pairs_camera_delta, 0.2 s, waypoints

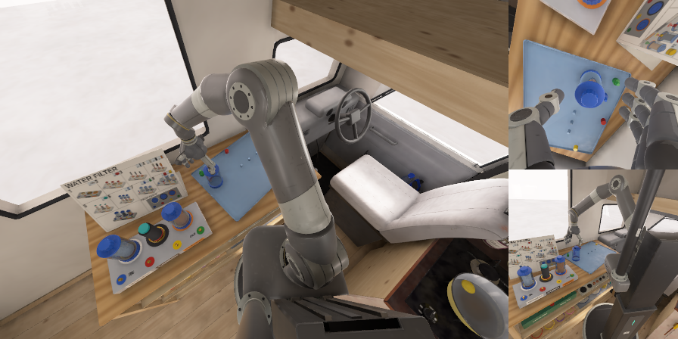R -256 -19 820, 0 55 84, -87 -41 27, 106, tips 0 -65 176, 30 63 178, 0 64 178, -30 63 178. Base. Camera 897, 0 -55 -84

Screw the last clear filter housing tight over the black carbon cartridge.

position x=+22 y=-10 z=+32 rotation rx=+0.0 ry=-3.8 rz=-5.9 grip=+1 thumb thumb_x=+0 thumb_y=+0 thumb_z=+0 index index_x=+0 index_y=+1 index_z=+0 middle middle_x=+0 middle_y=+0 middle_z=+0 ring ring_x=+0 ring_y=+0 ring_z=+0 | base forward=+0 left=+0 turn_left=+0.0
